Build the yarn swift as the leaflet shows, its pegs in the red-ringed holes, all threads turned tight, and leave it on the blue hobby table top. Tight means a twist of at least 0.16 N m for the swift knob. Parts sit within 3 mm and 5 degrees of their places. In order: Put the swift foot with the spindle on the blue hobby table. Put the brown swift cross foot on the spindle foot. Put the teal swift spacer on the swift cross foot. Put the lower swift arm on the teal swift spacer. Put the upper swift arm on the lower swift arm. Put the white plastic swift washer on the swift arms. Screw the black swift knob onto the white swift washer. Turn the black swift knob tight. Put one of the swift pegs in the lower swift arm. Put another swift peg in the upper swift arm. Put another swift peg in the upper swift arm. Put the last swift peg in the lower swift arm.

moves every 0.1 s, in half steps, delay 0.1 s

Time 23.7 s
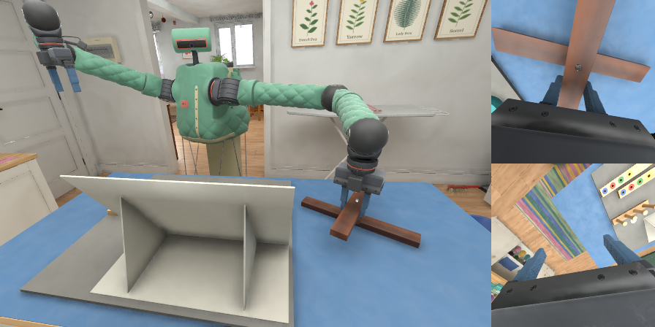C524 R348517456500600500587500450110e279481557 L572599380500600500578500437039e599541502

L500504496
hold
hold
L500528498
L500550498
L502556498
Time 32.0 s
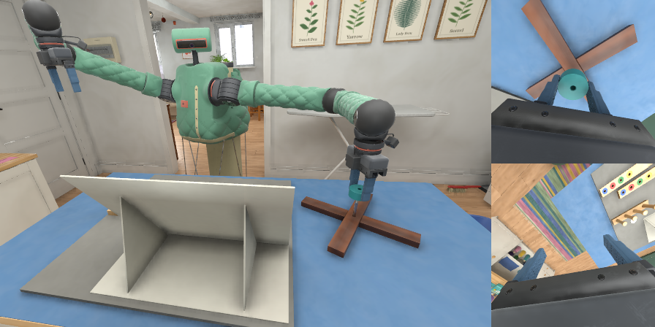C524 R348517456500600500587500450110e279481557 L578590388500600500511500401049e603545509

hold
hold
L502512498502500500500
L500520498
L500522496
L500524496
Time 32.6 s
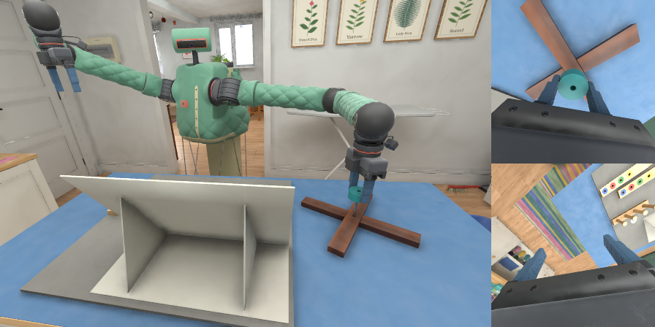C524 R348517456500600500587500450110e279481557 L578592388500600501511501401049e603545509

L500534496
L500546498
L500552498
L500552498e500510502
L500542498
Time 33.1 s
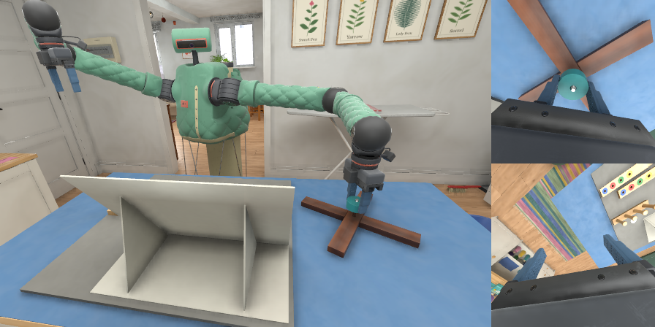C524 R348517456500600500587500450110e279481557 L578601387500600501511501401049e603545509

L500528498
L502518498
hold
hold
hold
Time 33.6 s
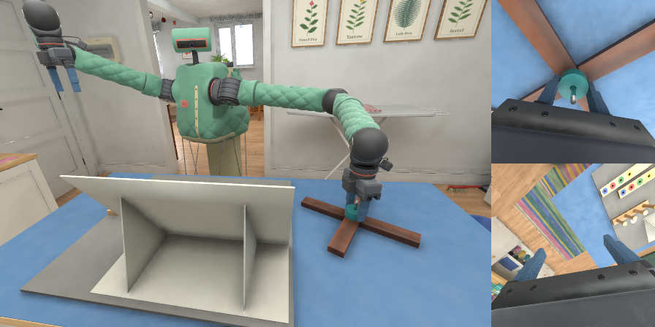C524 R348517456500600500587500450110e279480557 L578607387500600500511500401049e603546509

L500506498500500500514
hold
hold
hold
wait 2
L500490496
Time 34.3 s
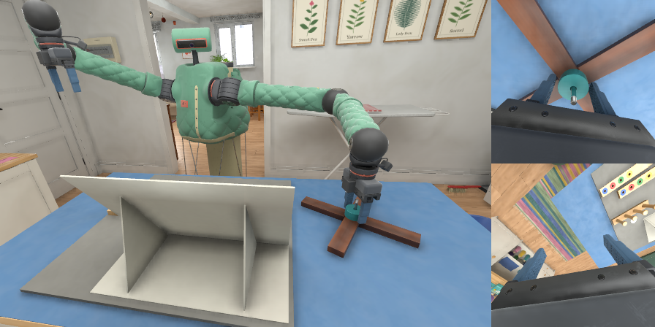C524 R348517456500600500587500450110e279480557 L578607387500600500511500401063e603546509

L502468496
L496458500
L486462505
L465472511502502500500
L436480521502504500500
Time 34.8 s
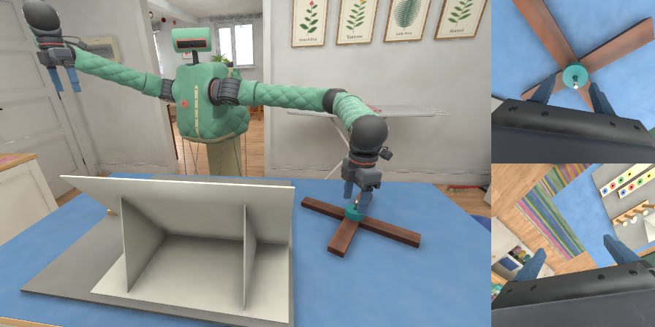C524 R348517456500600500587500450110e279480557 L575598388500600500511500401063e603546510

L415488532500506500500
L403492537500506500500e503510508
L401496539500506500500e502508504
L399498538502506500500e496502494
L399500538502506502500
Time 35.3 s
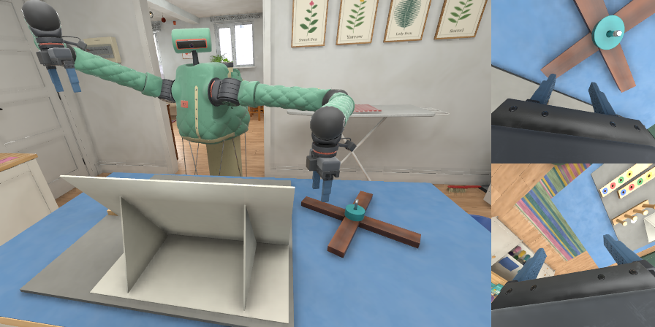C524 R348517456500600500587500450110e279481557 L551594398501600500505500400063e604547511

L399500536500506502500
L397502538500506502500
L399502538502506502500
L399502536502506500500
L397504536502506500500
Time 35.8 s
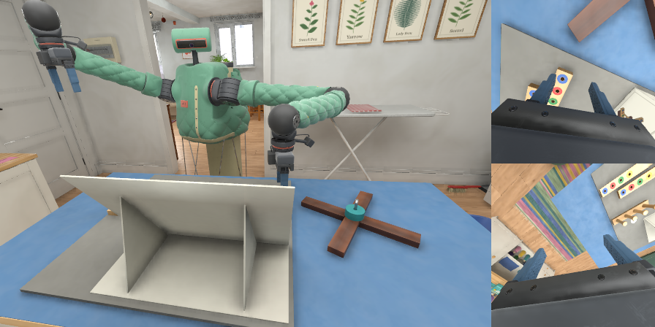C524 R348517456500600500587500450110e279480557 L521593410501600500499500400063e601543506

L399506537502506502500
L399506538500506502500
L401506539500508500500
L399506538
L399506538502506502500
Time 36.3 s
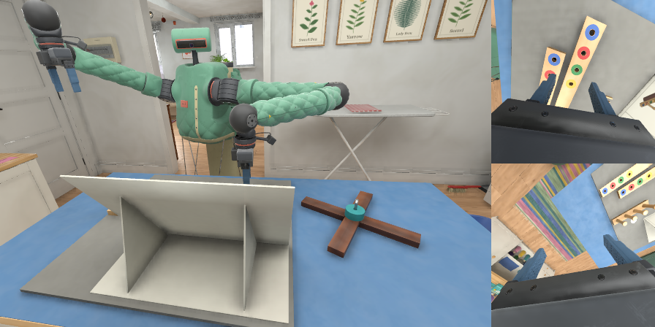C524 R348517456500600500587500450110e279480557 L497594420501600500494500400063e597538498

Re493502508 L399508538502506502500e458466443
L401510539500506502500e454460442
L399506538500506502500
L399510540502508500500
L399514538502506500500
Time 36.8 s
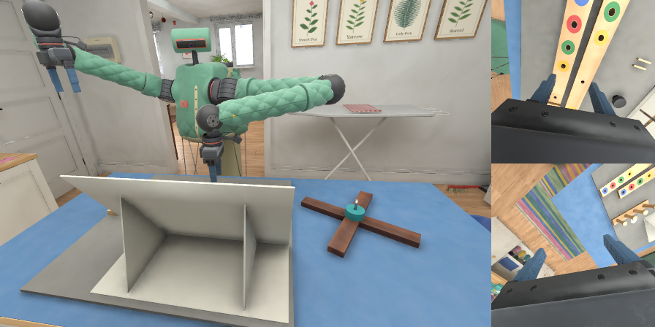C524 R347517455500600500587500450110e279480557 L467595432500600500488500401063e582528479

L399516538500506502500e423460430
L405518535500506502500
L421518530500506502500
L446522522
L471520514
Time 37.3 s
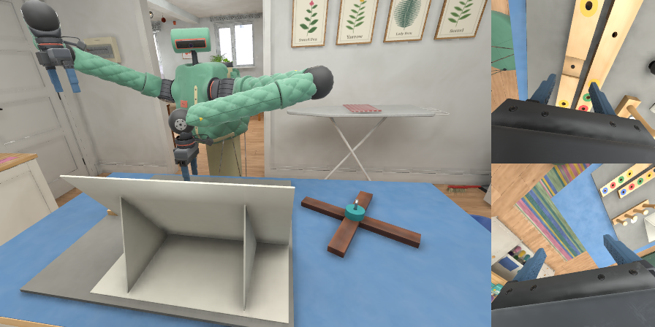C524 R347517455500600500587500450110e279480556 L445599440500600500483500401063e568521466

L490510505
L500502500
hold
L502500498500502500500
L502502500
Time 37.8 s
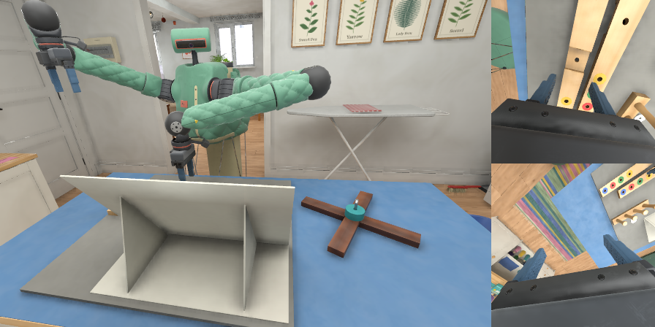C524 R347517455500600500587500450110e279480556 L442601441500600500483500401063e564521464

L502502500
hold
hold
L504498500
hold
hold
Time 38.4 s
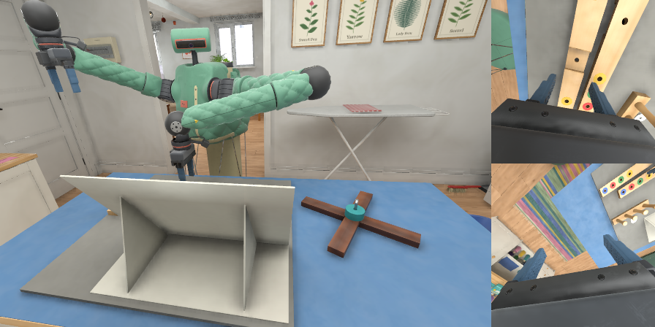C524 R347517455500600500587500450110e279480556 L442601441500600500482500402063e564521464

hold
L502500500500500500484
hold
hold
hold
L502512500
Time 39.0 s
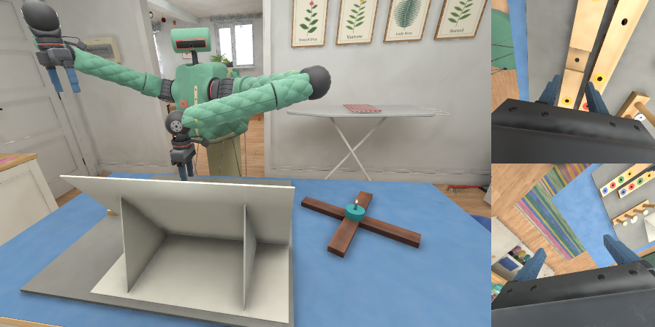C524 R347517455500600500587500450110e279480556 L442601442500600500482500402047e564521464

L502530500e489500491
L502542500e485500489
L502540500
L502530500
hold
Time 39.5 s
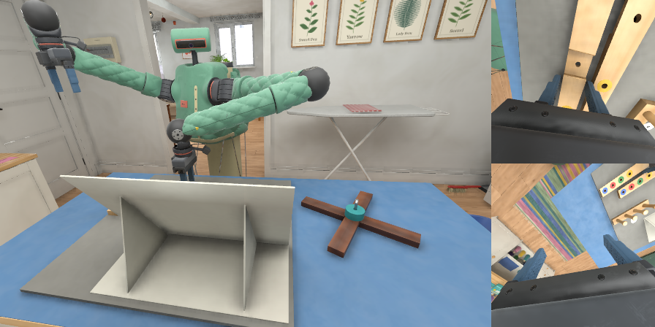C524 R347517455500600500587500450110e279480556 L442608442500600500482500402047e563522463

L502504500
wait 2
L502502500500500500460
L502502500500500500460
L502502500500500500460
hold
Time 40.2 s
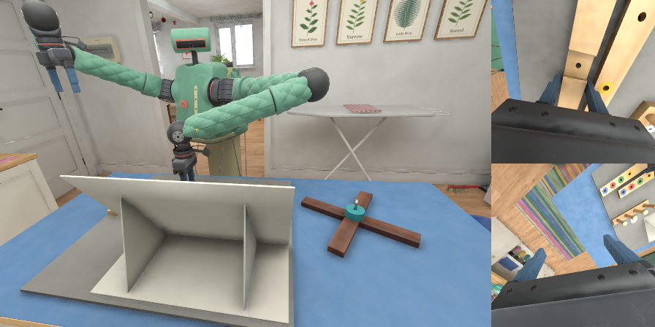C524 R347517455500600500587500450110e279480556 L442609442500600500482500402040e563523462

L502500500500500500490
L502500500500500500490
L504492500500500500490
L512474501500502500500
L532458500500504500500
L562454499500506500500
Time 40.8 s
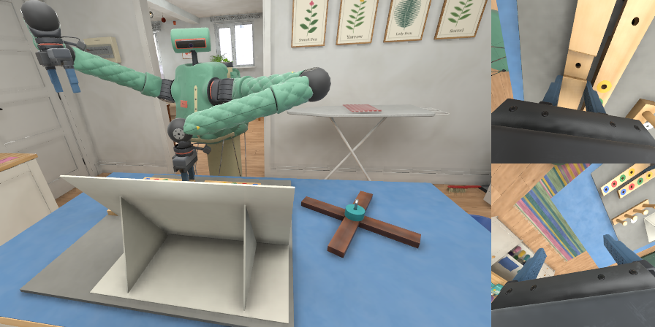C524 R347517455500600500587500450110e279480556 L445604442500600500481500402040e567523465

L587458497500508500500
L603466496500510500500
L605474492500510500500
L605478486500510498500
L604482482500510498500
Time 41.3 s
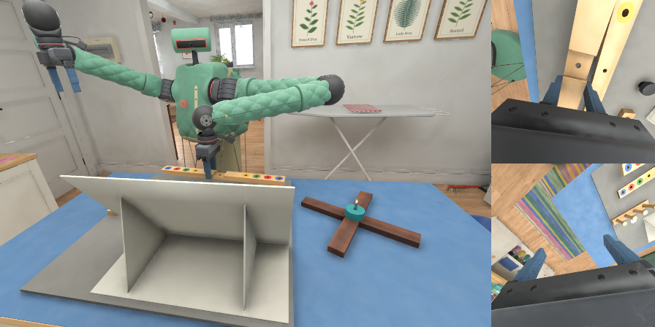C524 R348517455500600500587500450110e279480557 L468596440499600500473500404040e584530482

L602484478500510500500
L602486474500510500500
L604488472500510498500e537540567
L607490470500510498500e532544561
L603490466500510498500
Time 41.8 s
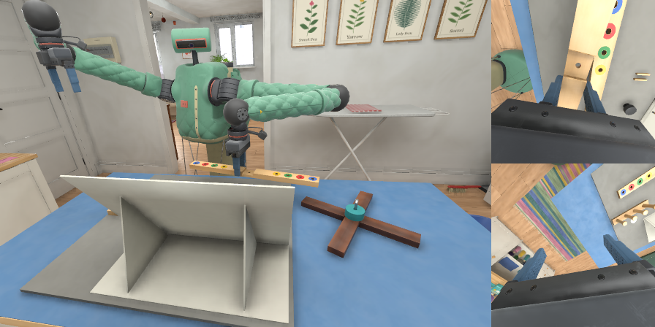C524 R348517455500600500587500450110e279480557 L496592434500600500463500407040e599541502

L601492464500510498500
L599494459500510498500
L600494455500508500500
L600494453500508500500e512520531
L596494451500510498500e507516519
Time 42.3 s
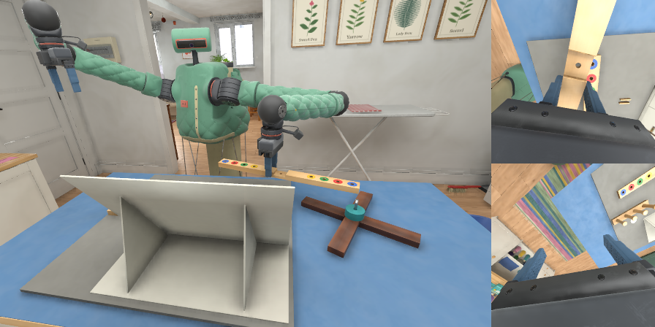C524 R348517456500600500587500450110e279480557 L523589425499600500454500411040e606549516

L596496447498510498500e505512514
L594498447500510498500e502508506
L595498443500510498500
L591500439498510498500
L591500435498510498500
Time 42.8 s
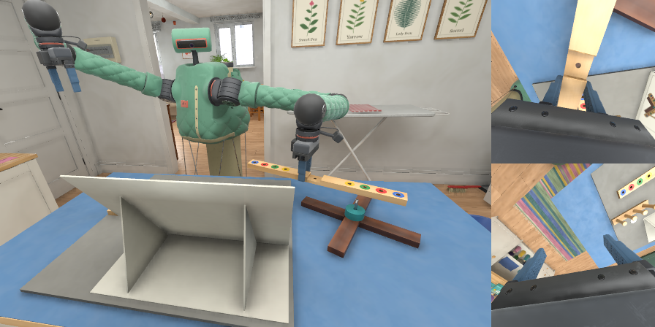C524 R348517456500600500587500450110e279480557 L548588411499600501445500416040e607552520

L585502434500510498500e493490481
L581504432500510498500e490492475
L569508439498508498500
L548512453
L528512468498502498500
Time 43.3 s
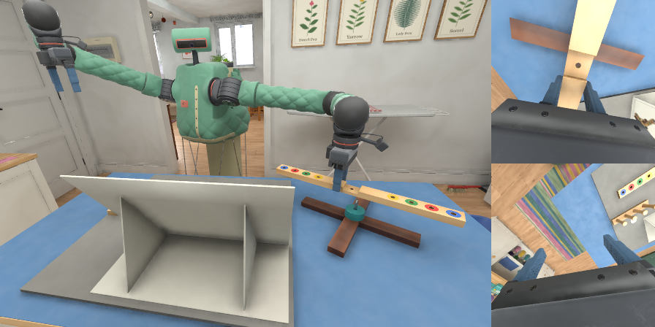C524 R348517455500600500587500450110e279480557 L569589396500600501438500421040e605549515

L511508483
hold
hold
hold
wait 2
L498506496
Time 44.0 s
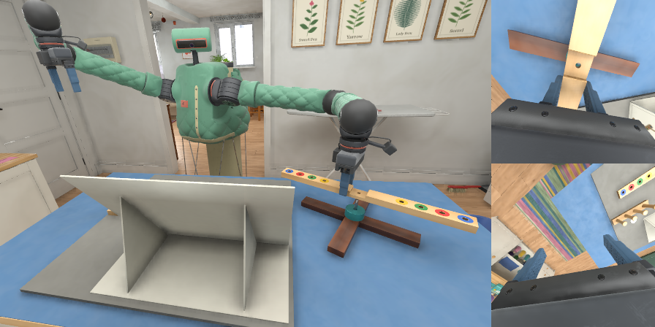C524 R348517456500600500587500450110e279480557 L571590393500600500438500422040e604548513

hold
hold
hold
L500510496500502500500
L498516496
L498520496
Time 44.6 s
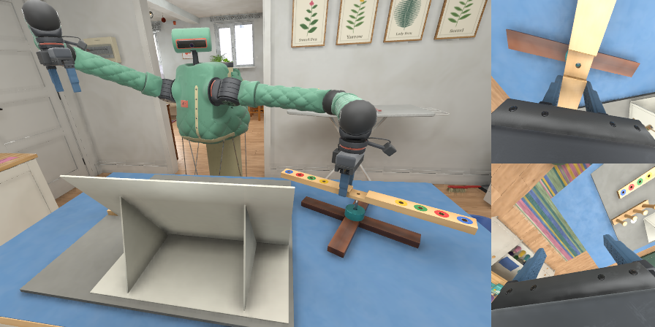C524 R348517456500600500587500450110e279480557 L571591393500600500437500422040e604547512

L500520496
L502520498
L502520498
L500514498
hold
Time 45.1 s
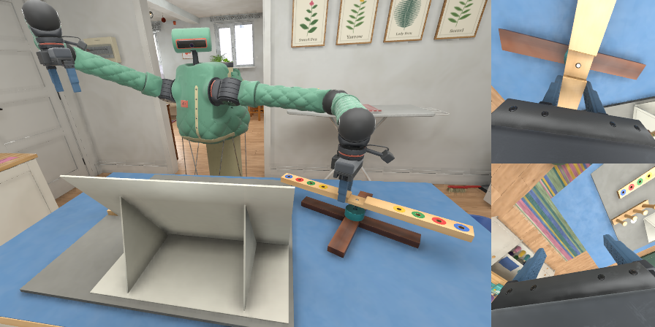C524 R348517456500600500587500450110e279480557 L571595393500600500437500422040e604547513

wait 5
L502502498
hold
hold
hold
L500514496
L500524496
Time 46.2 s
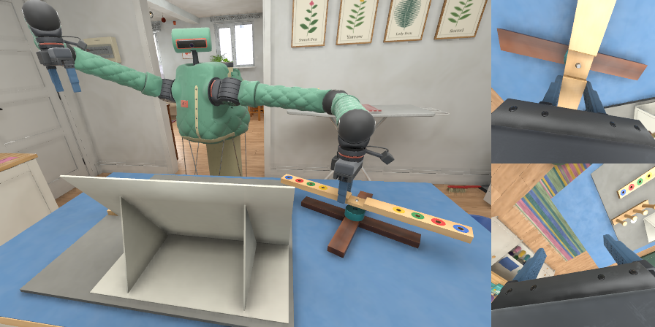C524 R348517456500600500587500450110e279480557 L571596393500600500437500422040e604547513

L502526498
L502524498
L500516498
hold
hold
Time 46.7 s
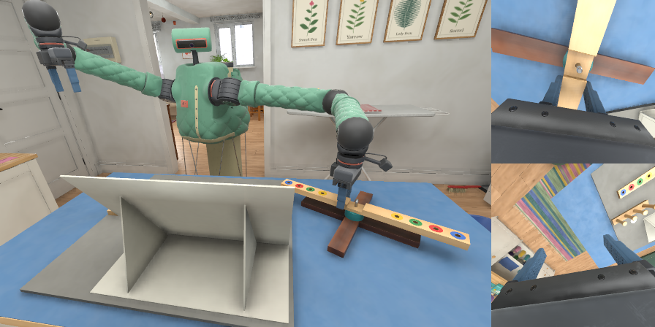C524 R348517456500600500587500450110e279480557 L571601393500600500437500422040e605547513

hold
L502504496500502502520
hold
L500504498500500500500
L500504498
hold
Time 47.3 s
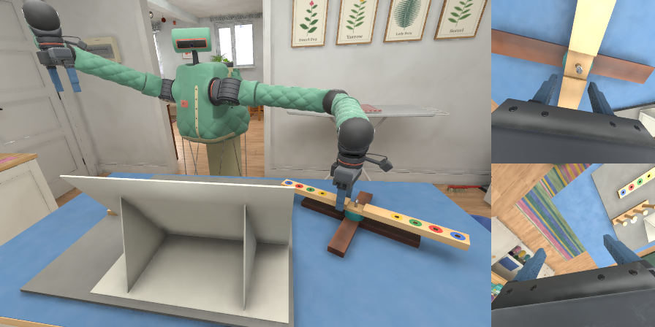C524 R348517456500600500587500450110e279480557 L571601393499600500436500423060e605547513

L498486500500498500500
L494466504500496500500e502506504
L472456520500494500500e505516514
L447458540500492500500
L424468554500488500500
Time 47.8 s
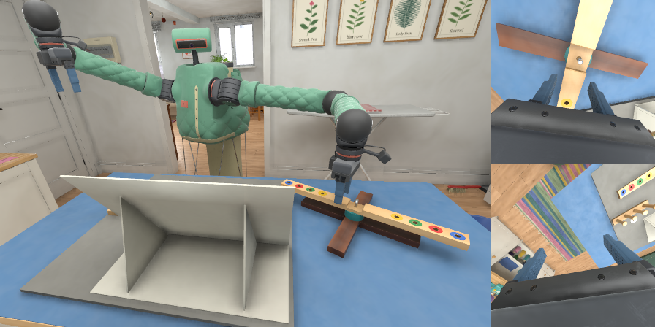C524 R348517455500600500587500450110e279480557 L567593396500600499439499421060e606550516

L411482557502486500500
L406492555502486500500e502508506
L402498553502488500500e500510502
L400502547502488502500
L398502544502488502500
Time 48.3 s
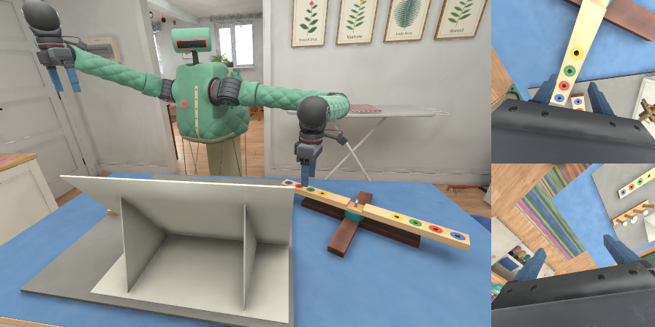C524 R347517456500600500587500450110e279481557 L545589410501600499448500415060e606551518

L397506538502488502500
L395508534502486502500e486482467
L391510530502486500500e483476457
L394512526502488500500e478470450
L394514522502488502500e472466444
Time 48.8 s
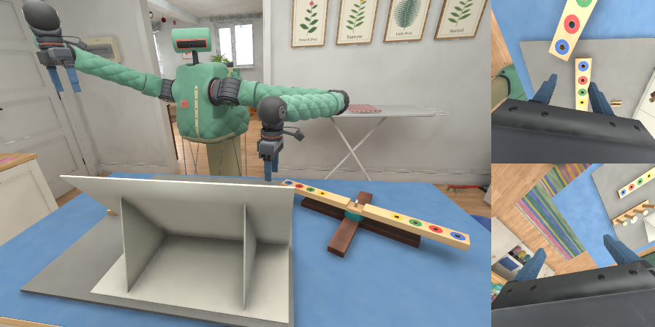C524 R348517456500600500587500450110e279481557 L517589421500600499459500409060e604546511

L392512518500488502500
L393518514500488500500
L389518510500486500500
L391520504502486502500
L390522500502488502500e432450415
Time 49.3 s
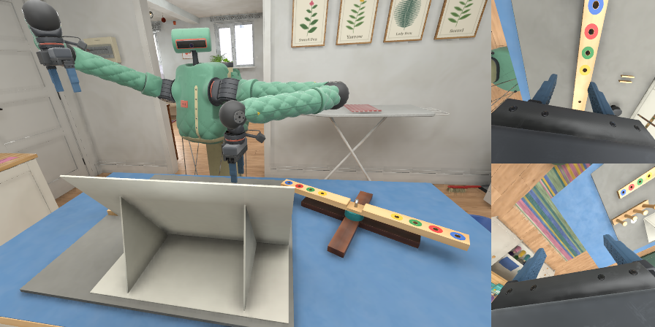C524 R348517456500600500587500450110e279480557 L485593426501600499471500404060e591534489

L394526496500488502500e426446416
L402526491500488502500
L425530490500490502500
L451528490500494500500
L476520494
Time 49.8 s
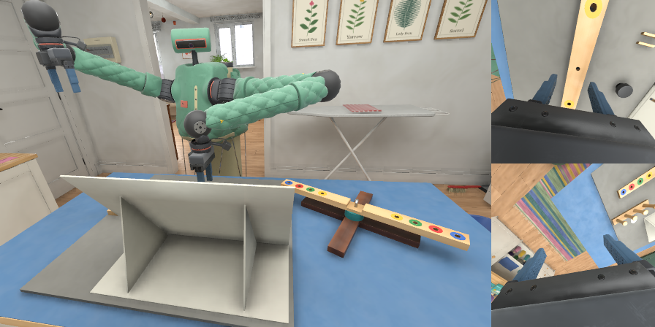C524 R347517455500600500587500450110e279480557 L461599425500600500481500402060e576525474

L494506498500498502500
hold
hold
hold
hold
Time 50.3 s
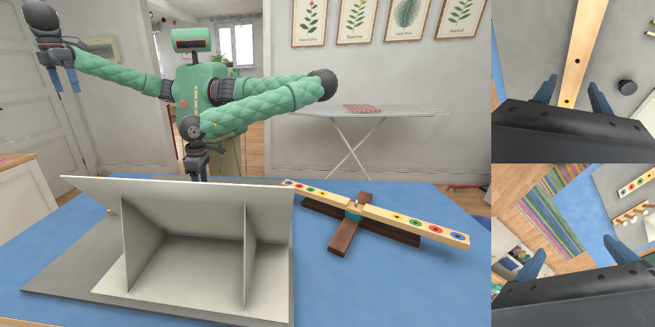C524 R348517455500600500587500450110e279480557 L458601425500600500483500402060e573524471

hold
L502500500
hold
hold
hold
L504522500
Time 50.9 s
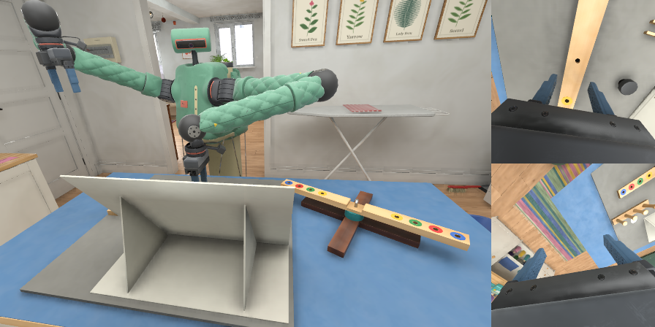C524 R347517455500600500587500450110e279480557 L458601425500600500483500402060e573524471

L504542500500502500500
L502544500
L502534498
L502520498
L502508500
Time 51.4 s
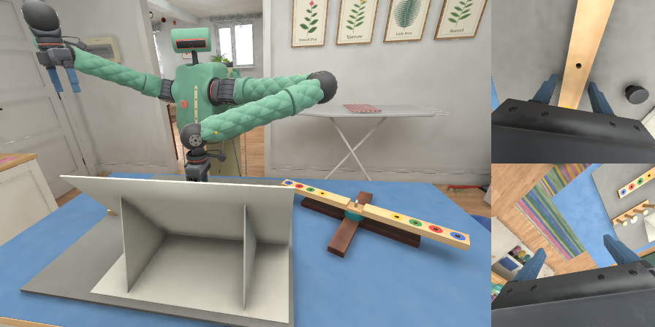C524 R347517455500600500587500450110e279480557 L458609425500600500482500402060e572526470

hold
hold
L502502498500500500460
L502502498500500500460
L502502500500500500460
hold
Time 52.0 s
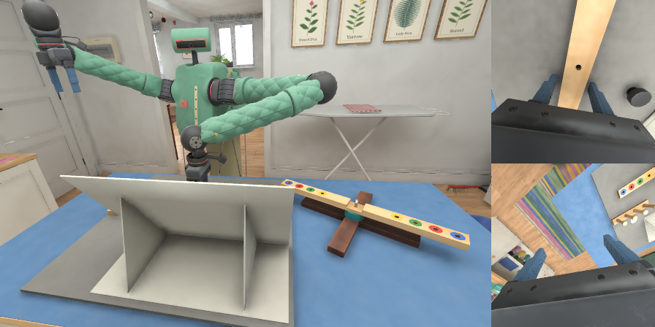C524 R347517455500600500587500450110e279480557 L458610425500600500482500402050e572526470

L502500500500500500460
hold
L502496498
L502476498
L502450500e500484502
L500420500e500472504
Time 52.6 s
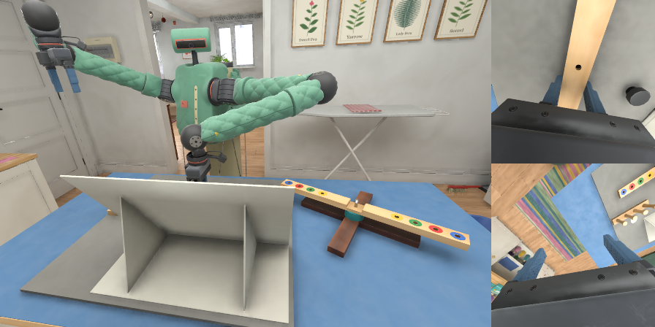C524 R347517455500600500587500450110e279480557 L458608425500600500482500402040e573526470

L502402500
L502400500
L508410499500498500500
L530432500500490500500
L558450500502484500500
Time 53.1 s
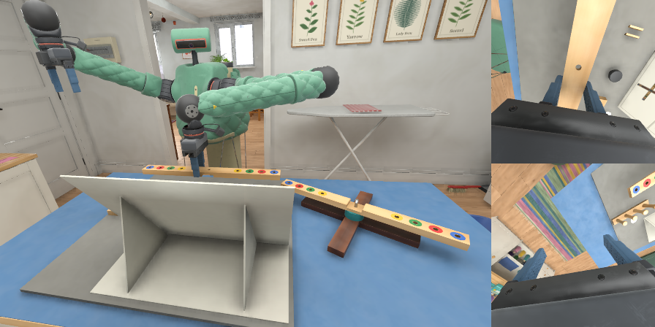C524 R347517455500600500587500450110e279480557 L459584425500600500482500402040e575522473

L584464498500478500500
L603476496500476500500
L609486492500476500500
L609492486500474498500
L608496480500474498500
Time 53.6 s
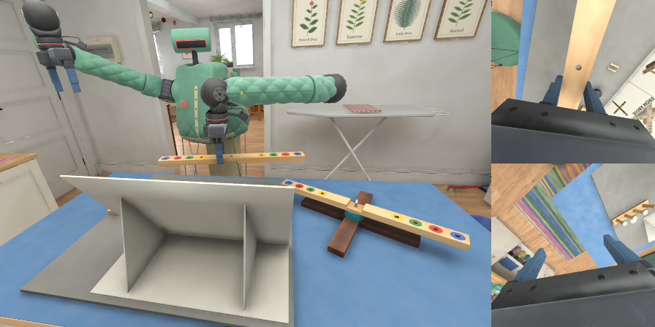C524 R348517455500600500587500450110e279480557 L481575424499600500502500400040e589531488

L608500476500474498500
L608502472500474500500
L607504468500476500500e525534544
L607506464500474498500e519534538
L603508460500474498500e516530531
